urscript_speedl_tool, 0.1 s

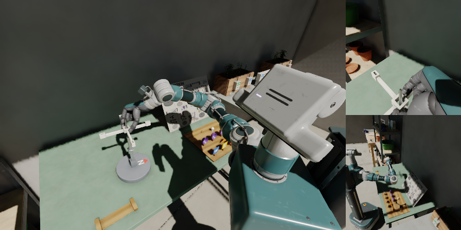R -188 429 536, -32 82 -48, -83 -1 55, 16, tips 15 25 124, 15 66 126, 6 46 62, -10 43 56, -22 42 51. Base. Camera 683, 1 56 83, 100 -2 0

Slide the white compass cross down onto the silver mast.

speedl(in_tool([-0.040, 0.001, 0.051, 0.00, 0.00, 0.00]), a=5)
rq_move(253)
set_thumb([0.000, 0.000, 0.000])
set_index([0.000, 0.000, 0.000])
set_middle([0.000, 0.000, 0.000])
set_ring([0.000, 0.000, 0.000])
set_little([0.000, 0.000, 0.000])
set_base([0.000, 0.000, 0.00])
